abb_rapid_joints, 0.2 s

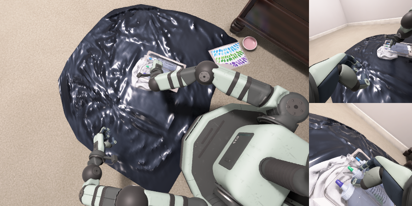R joints 86 -3 48 51 68 16 51, 611 -153 49, 28 10 -96, 30 -96 -1, 14, tips 12 21 105, 12 58 105, 5 37 59, -8 35 52. L joints 120 15 -30 82 -70 -12 -3, 538 240 226, -21 -51 -83, -93 37 1, 10, tips 14 -23 91, 15 -56 91, 5 -37 63, -8 -34 56. Torso joints 6. Camera 393 101 1122, 9 -10 -99, -81 -59 -1
T_ROB_R: MoveAbsJ [85.8,-3.2,47.7,51.4,68.4,15.6,51.3], vmax, fine, tool0;
T_ROB_R: g_MoveTo 13.8;
T_ROB_R: Set_thumb [12.0,21.1,104.7];
T_ROB_R: Set_index [12.4,58.4,105.4];
T_ROB_R: Set_middle [5.4,36.6,58.6];
T_ROB_R: Set_ring [-8.3,34.6,52.4];
T_ROB_L: MoveAbsJ [119.5,14.7,-29.9,81.5,-69.9,-11.5,-3.1], vmax, fine, tool0;
T_ROB_L: g_MoveTo 10.4;
T_ROB_L: Set_thumb [14.2,-23.1,90.6];
T_ROB_L: Set_index [14.6,-55.6,91.4];
T_ROB_L: Set_middle [5.3,-36.6,62.8];
T_ROB_L: Set_ring [-8.2,-33.8,55.9];
Set_torso [5.6];

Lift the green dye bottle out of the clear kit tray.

T_ROB_R: g_MoveTo 0.0;
T_ROB_R: Set_thumb [11.6,25.2,103.8];
T_ROB_R: Set_index [12.8,54.0,104.6];
T_ROB_R: Set_middle [5.3,36.5,59.2];
T_ROB_R: Set_ring [-8.3,34.8,52.1];
T_ROB_L: Set_thumb [14.2,-23.2,90.6];
T_ROB_L: Set_index [13.9,-55.4,91.7];
T_ROB_L: Set_middle [5.0,-36.7,63.2];
T_ROB_L: Set_ring [-8.2,-33.6,56.3];
